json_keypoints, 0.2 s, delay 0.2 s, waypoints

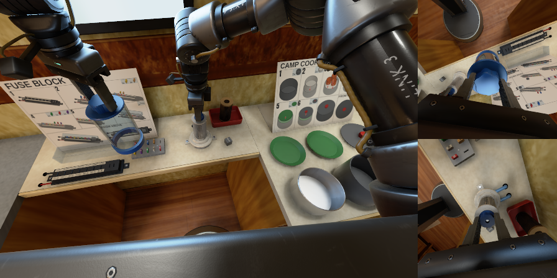R 545 -2 165, 0 -1 -100, 99 -13 0, 29. L 435 226 337, 0 0 -100, 47 88 0, 51. Base. Head -5 54. Camera 123 -6 594, 58 -5 -81, -8 -100 0
{"right": {"points": [544.7, -1.1, 284.9, 520.0, 1.3, 164.9, 569.1, -5.0, 164.9]}, "left": {"points": [435.3, 226.0, 457.2, 452.0, 257.5, 337.3, 418.6, 195.3, 337.1]}, "base": [0.0, 0.0, 0.000], "head": [-0.080, 0.949]}

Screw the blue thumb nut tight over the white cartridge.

{"right": {"points": [545.2, -2.1, 284.4, 535.6, 13.5, 164.4, 553.3, -18.5, 164.4]}, "left": {"points": [435.2, 226.6, 458.2, 449.5, 252.5, 338.2, 422.0, 200.3, 338.1]}, "head": [-0.074, 0.945]}
